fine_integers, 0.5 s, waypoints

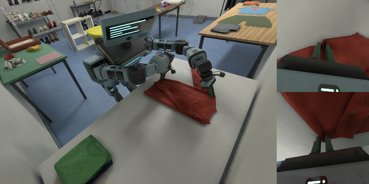R 375 130 16, -21 -1 -98, -1 -100 1, 14. L 755 165 17, 46 0 -89, 0 -100 0, 16. Base. Camera 863 -585 669, -55 49 -67, 73 67 -12
37490,12986,1564,31154,-114,-3336,1440,75489,16483,1733,-30498,12,-7441,1641,0,0,0

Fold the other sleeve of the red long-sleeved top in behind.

37602,12274,1364,31101,-58,-3342,485,75601,15771,1533,-30583,-6,-7233,504,-18,-39,0
